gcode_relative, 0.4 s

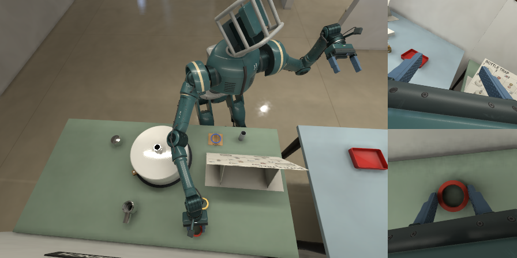R 672 -459 759, 46 -13 -88, -28 -96 0, 58. L 324 402 1159, 95 -19 -24, -16 -97 16, 110. Base. Camera 664 -437 1736, -46 14 -87, 35 94 -3

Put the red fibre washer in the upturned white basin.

T1 G91 G1 X-16.7 Y5.7 Z57.7 A0.0 B-0.1 C-1.7 S48.2
